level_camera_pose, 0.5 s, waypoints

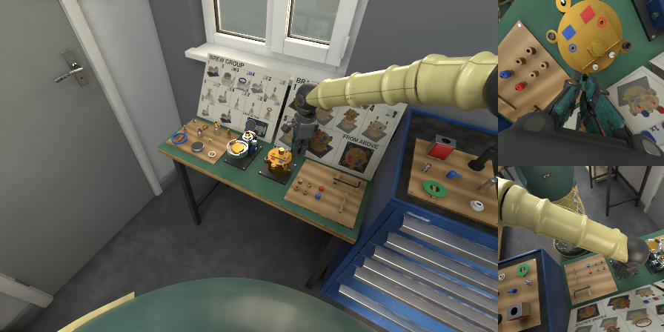R 189 634 660, 0 100 0, -9 0 100, 9. Camera 1472, 0 74 67, 100 0 0
R547659415500600500491500600009

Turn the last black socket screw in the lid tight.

R547658415500600499502501600024
